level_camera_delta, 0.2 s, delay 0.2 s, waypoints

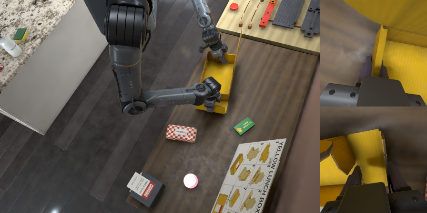R 65 1160 588, 2 99 10, -29 10 -95, 59. L 168 1192 879, 39 92 -10, -28 1 -96, 13. Base. Camera 2015, -15 88 45, 99 17 0

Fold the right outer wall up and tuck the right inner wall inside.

R510457537503500499499 L499506498501500499496 B500500500
